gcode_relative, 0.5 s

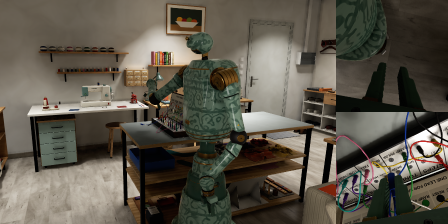R 99 -678 992, -29 6 -96, -22 -98 0, 10. L 105 259 554, -19 0 -98, -1 100 0, 20. Base. Camera 820 1432 1404, -35 -92 -20, -94 35 1

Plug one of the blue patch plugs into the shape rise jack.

T1 G91 G1 X-39.2 Y50.4 Z-79.8 A5.0 B20.6 C13.7 S0.2
